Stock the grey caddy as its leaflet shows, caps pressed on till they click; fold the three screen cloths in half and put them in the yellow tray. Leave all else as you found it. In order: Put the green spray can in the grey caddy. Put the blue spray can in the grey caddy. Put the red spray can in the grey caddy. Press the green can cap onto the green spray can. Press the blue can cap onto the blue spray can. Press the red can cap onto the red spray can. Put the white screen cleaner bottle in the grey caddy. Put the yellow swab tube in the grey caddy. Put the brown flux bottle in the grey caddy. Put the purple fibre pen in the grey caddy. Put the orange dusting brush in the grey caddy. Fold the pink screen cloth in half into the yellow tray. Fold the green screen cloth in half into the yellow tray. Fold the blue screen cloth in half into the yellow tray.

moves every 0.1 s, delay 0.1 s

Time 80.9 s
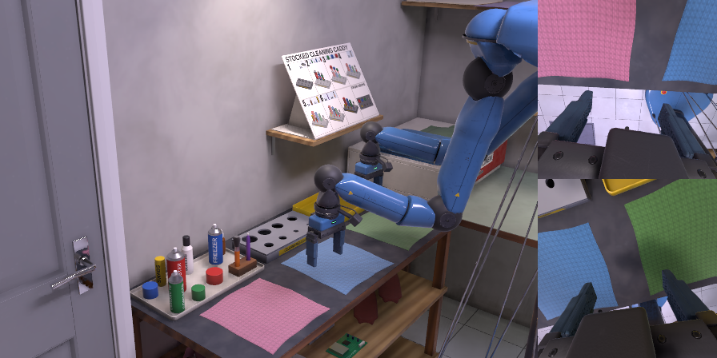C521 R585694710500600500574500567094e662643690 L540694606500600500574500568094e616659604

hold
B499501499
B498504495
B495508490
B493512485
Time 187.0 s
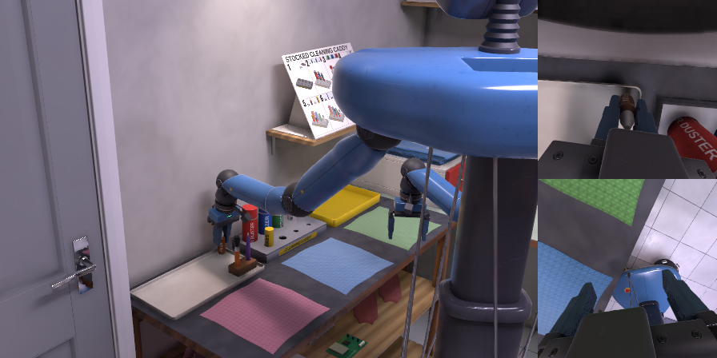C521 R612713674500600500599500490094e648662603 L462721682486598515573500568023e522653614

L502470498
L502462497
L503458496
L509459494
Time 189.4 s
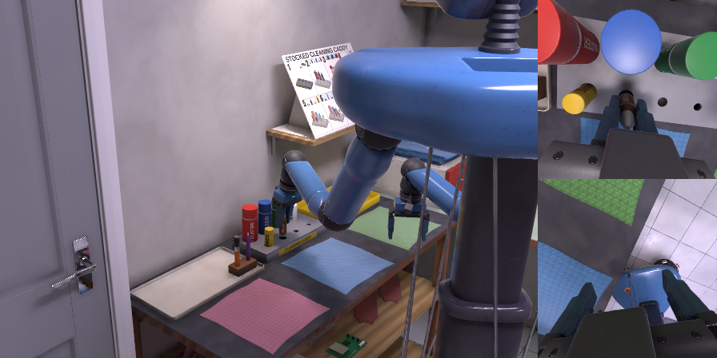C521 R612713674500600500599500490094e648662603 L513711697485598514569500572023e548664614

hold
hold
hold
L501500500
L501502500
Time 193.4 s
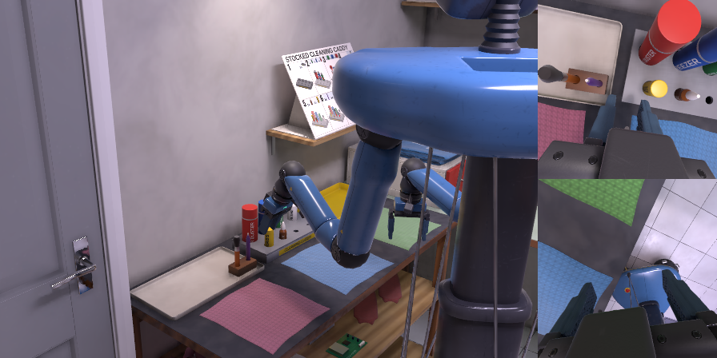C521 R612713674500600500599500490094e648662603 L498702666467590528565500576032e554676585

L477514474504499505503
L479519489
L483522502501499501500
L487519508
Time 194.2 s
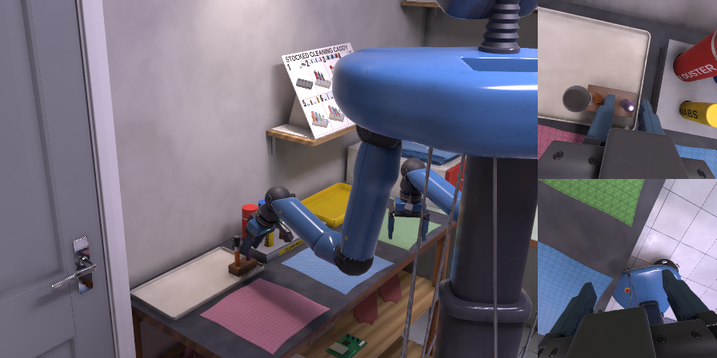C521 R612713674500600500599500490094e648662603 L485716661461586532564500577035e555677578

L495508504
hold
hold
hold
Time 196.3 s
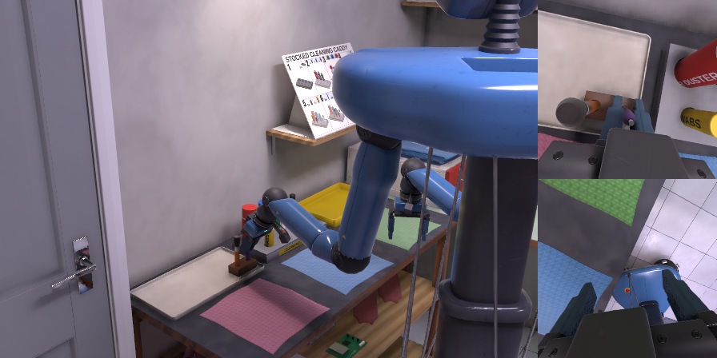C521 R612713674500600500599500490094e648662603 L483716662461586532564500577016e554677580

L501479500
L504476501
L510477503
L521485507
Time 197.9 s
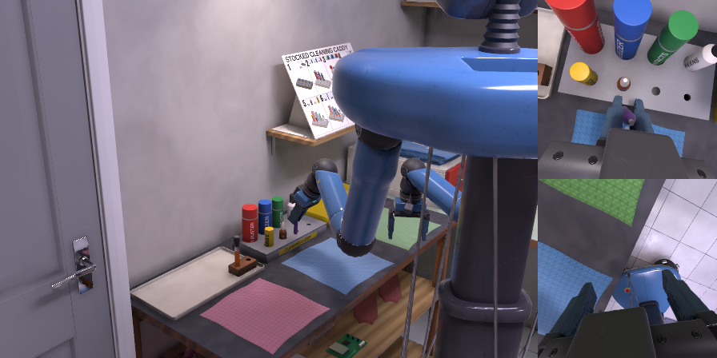C521 R612713674500600500599500490094e648662603 L523705693462586533566501575016e559673597

L520500535500501499500
L515500534
L510501532
L506501528
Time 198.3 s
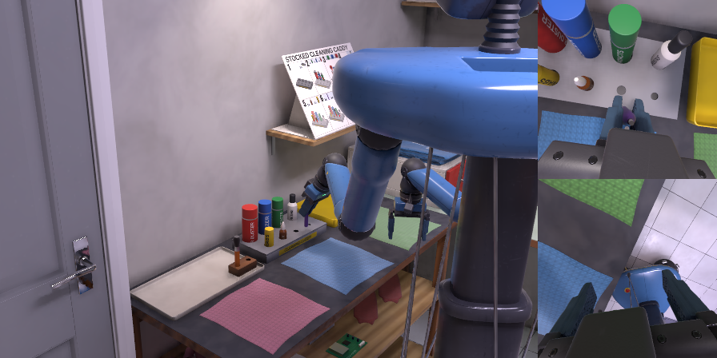C521 R612713674500600500599500490094e648662603 L532706708463587533567500575016e561667610

L504500525
L504500521
L503500516
L502503511
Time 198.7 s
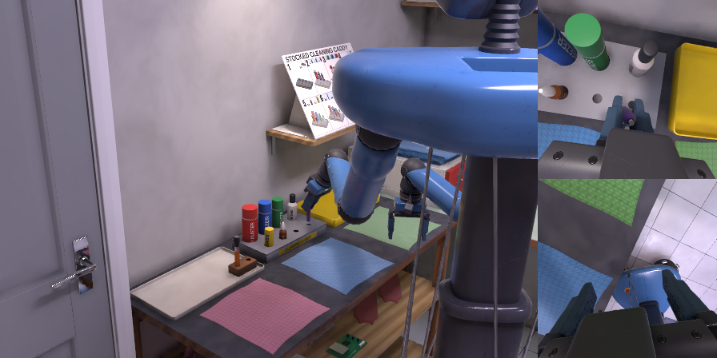C521 R612713674500600500599500490094e648662603 L534707720463587533567500575016e561661621

L501506507
L501507503
L501504501
L500502500
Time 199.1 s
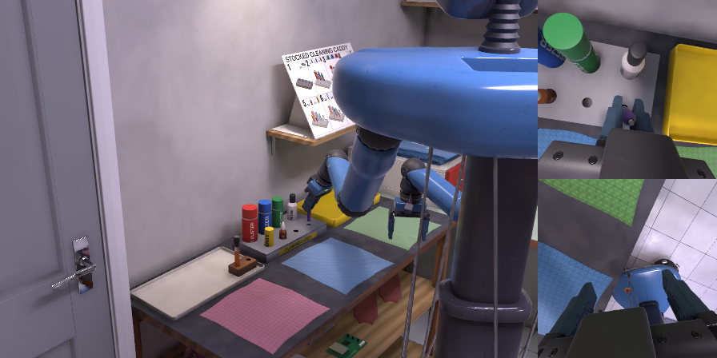C521 R612713674500600500599500490094e648662603 L535709723463587533567500574016e561658624

hold
hold
hold
L500500500
L500502500
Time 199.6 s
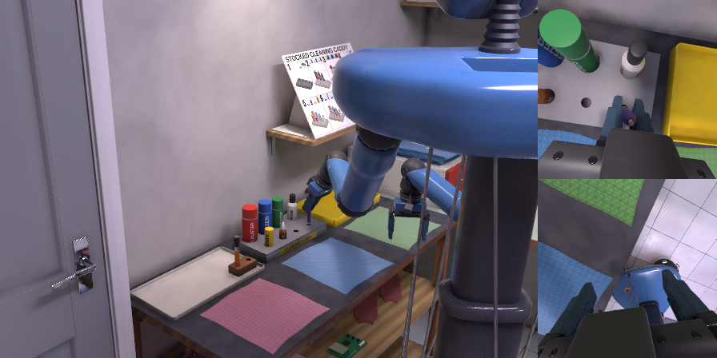C521 R612713674500600500599500490094e648662603 L535710723463587533567500574016e561658624

L499504500
L499506499
L500507499
L501508500
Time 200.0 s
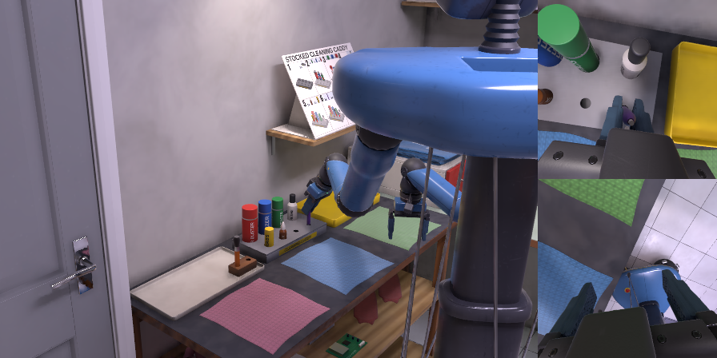C521 R612713674500600500599500490094e648662603 L535712723463587533567500574016e561658624

L501508500
L500508500
L500509500
L500509500
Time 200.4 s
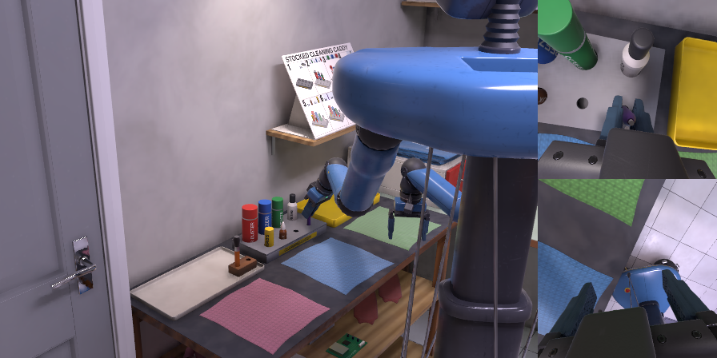C521 R612713674500600500599500490094e648662603 L535716724463587533567500574016e561658624

L500508500
L500507499
L500505499
L500503500
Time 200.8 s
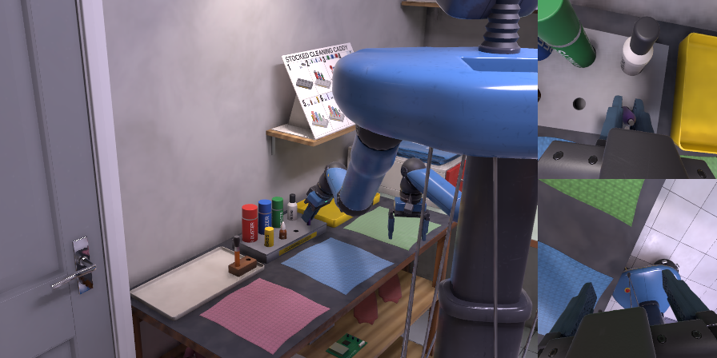C521 R612713674500600500599500490094e648662603 L535719723463587533567500574016e561658625

L500502500
hold
hold
L500501500500500500518
L500500500
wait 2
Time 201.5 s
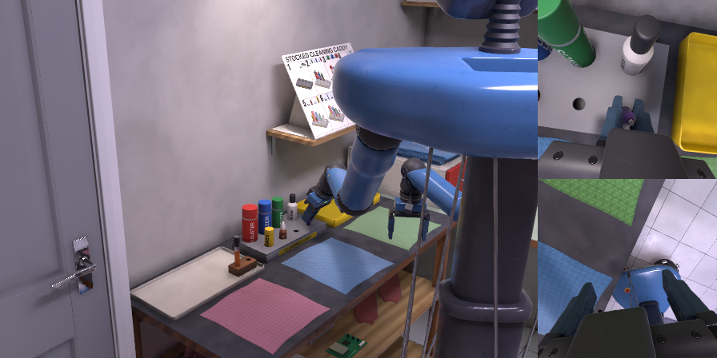C521 R612713674500600500599500490094e648662603 L535719724463587533567500574016e561658625

hold
hold
L503496496
L508493493
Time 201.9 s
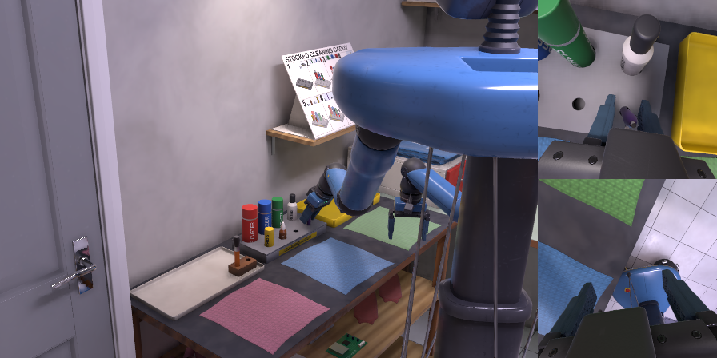C521 R612713674500600500599500490094e648662603 L535720724463587533567500574034e561658625

L514489488
L518485483
L519481476
L515481470500500501504
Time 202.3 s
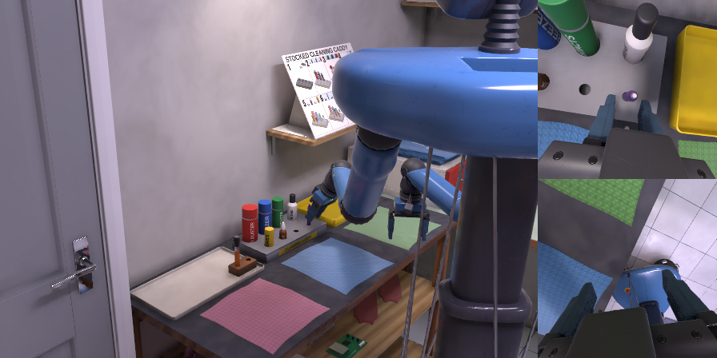C521 R612713674500600500599500490094e648662603 L540715718463587534567500574034e563662619

L499488466
L482496465501499501500
L473500465501499502500
L471501464501499502500
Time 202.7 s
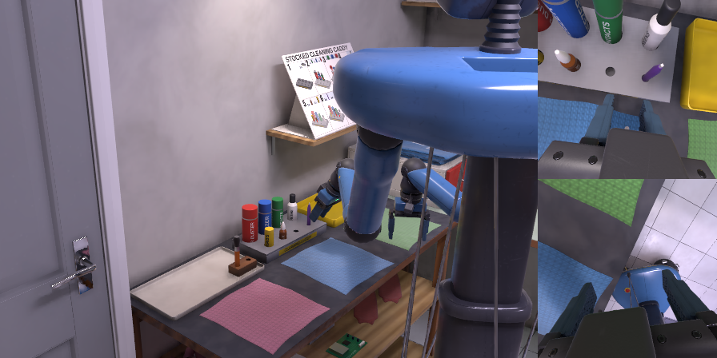C521 R613713674500600500599500490094e648662603 L540709704462586535567500574038e564670605

L471501464501499502500
L472500465
L472500465501499501500
L472500465502499502500
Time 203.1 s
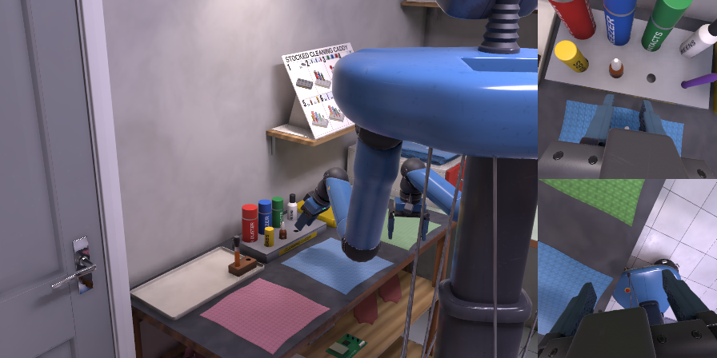C521 R612713674500600500599500490094e648662603 L528710689460584535566500575038e561676590

L472500465
L472500465501500502500
L472501465501499502500
L473501465501499502500
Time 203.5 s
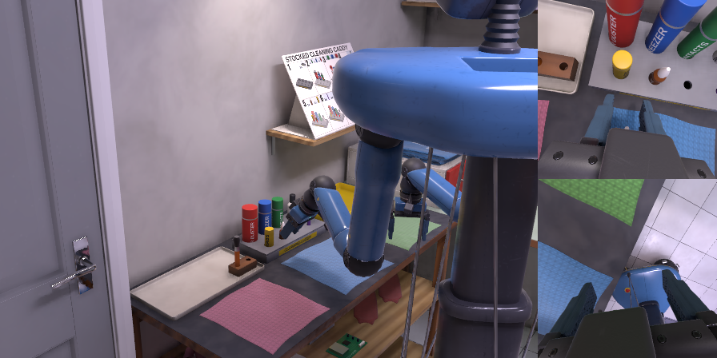C521 R612713674500600500599500490094e648662603 L515710673458583537566500575038e561678576

L473500466501499502500
L472500465501499502504
L472500465501499502500
L472501466
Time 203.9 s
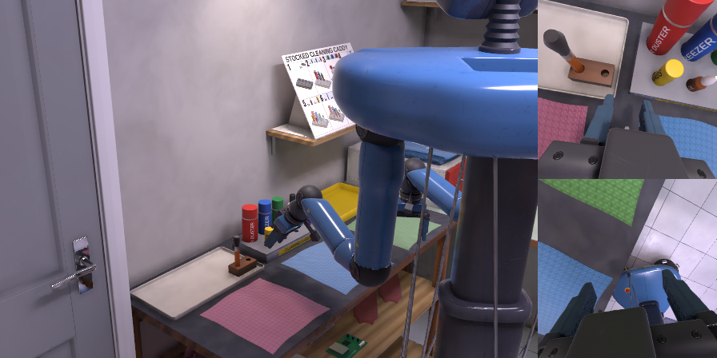C521 R612713674500600500599500490094e648662603 L503710658455581538565500576038e565679566

L469503470501499502500
L467506477
L468512493501500501500
L471514508
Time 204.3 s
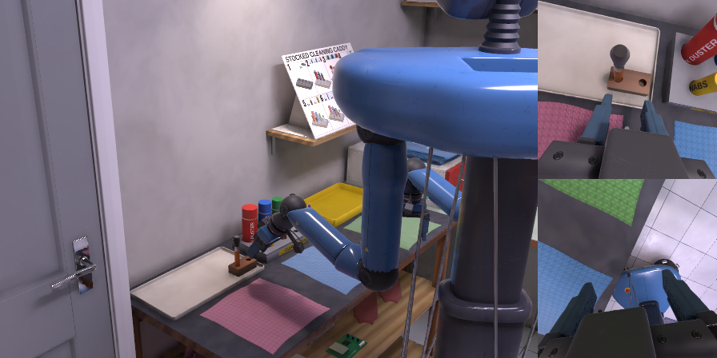C521 R612713674500600500599500490094e648662603 L489712645453579539564500577042e568679562

L478513513
L485510512500499501503
L489508510
L490506509500500500500
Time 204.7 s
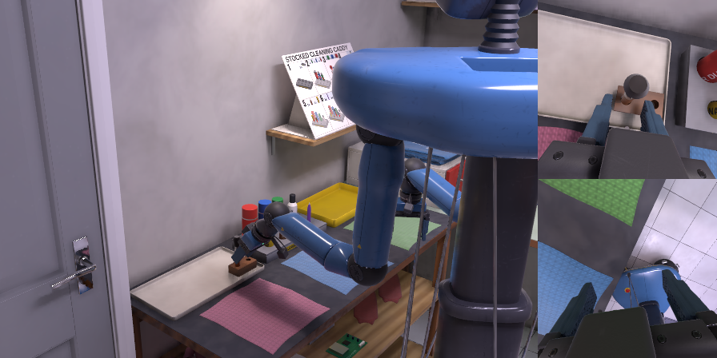C521 R612713674500600500599500490094e648662603 L479717649453579540564500577042e562679569

L491505507
L492504506500500500496
L496503503
hold
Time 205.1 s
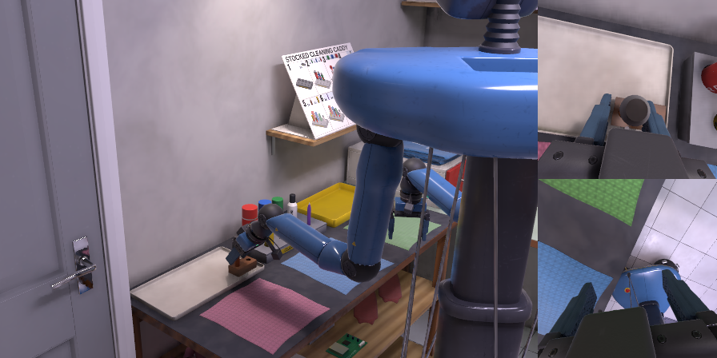C521 R612713674500600500599500490094e648662603 L475720653453579540564500577045e558678572

L501500500500500500505
hold
hold
hold
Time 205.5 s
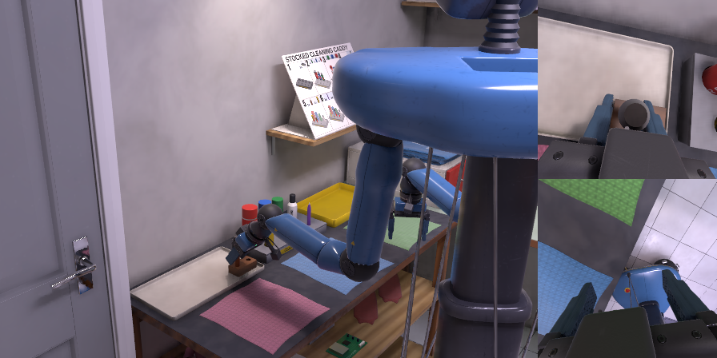C521 R612713674500600500599500490094e648662603 L475720653453579540564500577040e558678573

L499500500500500500460
hold
L500499499
hold
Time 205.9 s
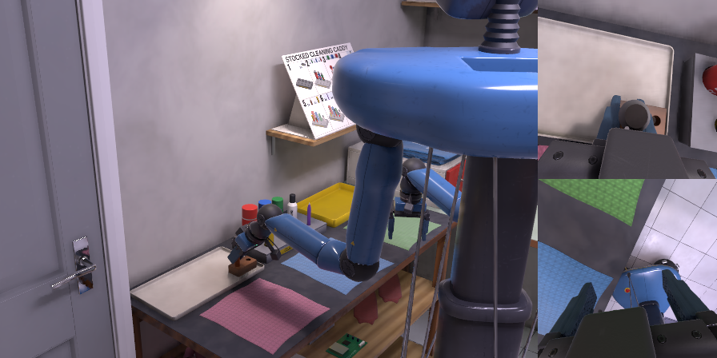C521 R612713674500600500599500490094e648662603 L474720653453579540564500577020e558678573

hold
L500500500
hold
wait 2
L500497500
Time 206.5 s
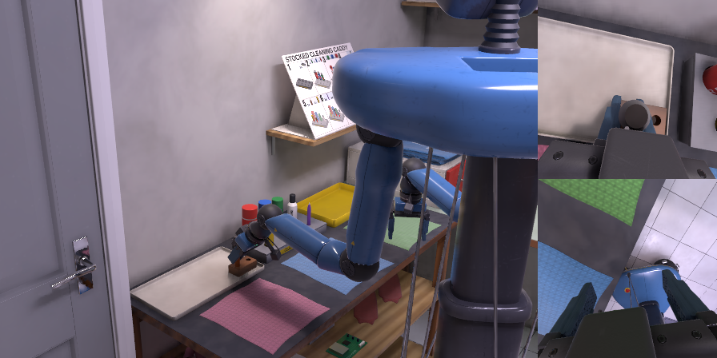C521 R612713674500600500599500490094e648662603 L474720653453579540564500577019e558678573

L500493500
L500489500
L500485500
L500479500
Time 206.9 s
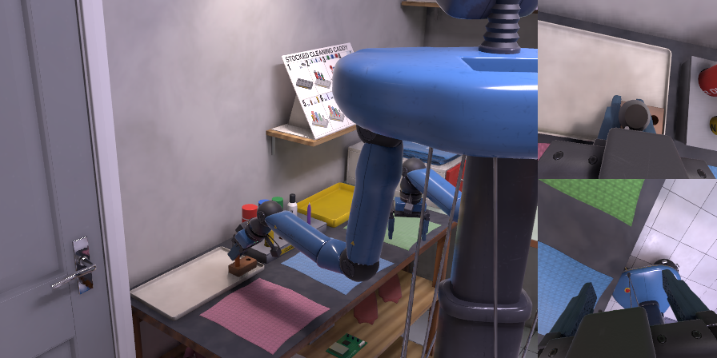C521 R612713674500600500599500490094e648662603 L474717653453579540564500577019e558678573

L502475500
L510477503
L519481507
L529489511
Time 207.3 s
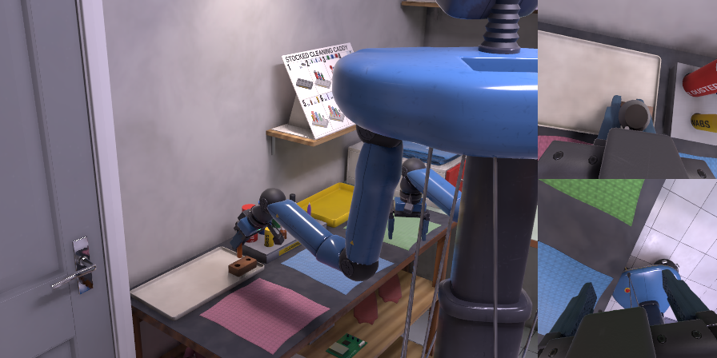C521 R612713674500600500599500490094e648662603 L477707654453579540564500577019e558678573

L537496515
L541499517
L541499518
L539500522
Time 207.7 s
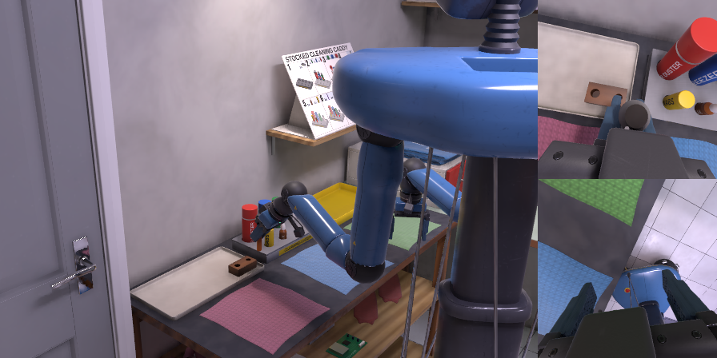C521 R612713674500600500599500490094e648662603 L494705661452579539564500577019e561679571

L535501526500501500500
L532501530
L530501533500501499500
L528501535500502499500
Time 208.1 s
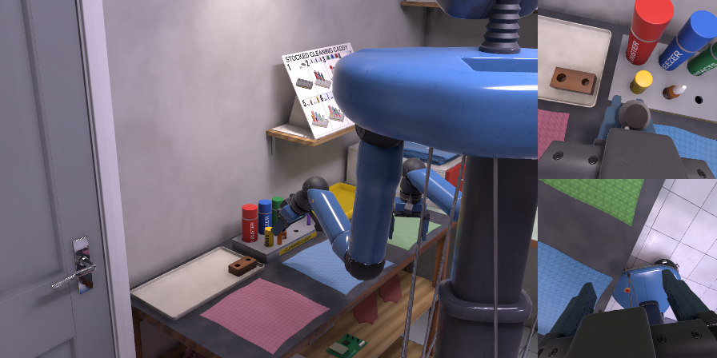C521 R612713674500600500599500490094e648662603 L509705672452579540564501576019e561678574

L528501535
L528501535
L527501535500501500500
L521501535
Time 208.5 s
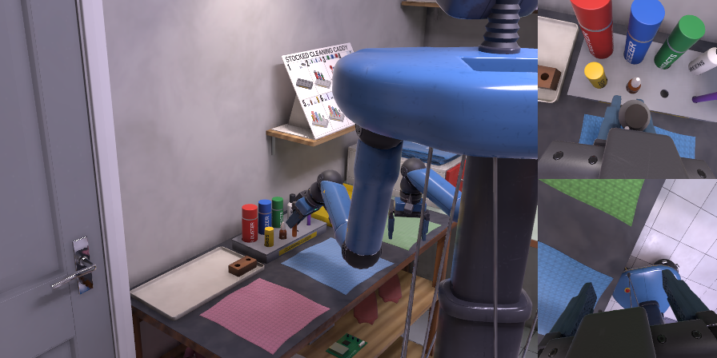C521 R612713674500600500599500490094e648662603 L522706688453579540566500575019e561677585

L513502535501501500500
L503502533
L495502528
L492502522500501499500
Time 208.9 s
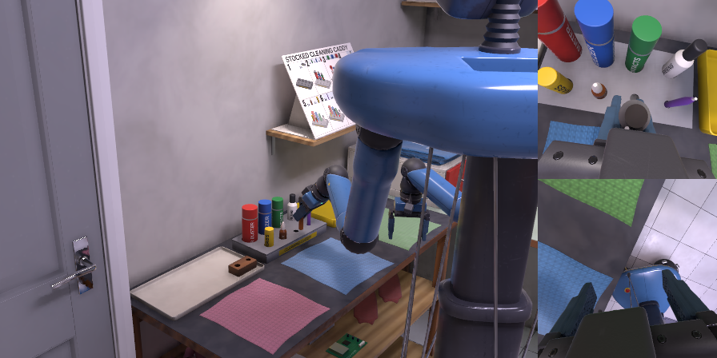C521 R612713674500600500599500490094e648662603 L526707703453578541566500575019e561673599

L492503518
L494505513
L497506508
L499506503
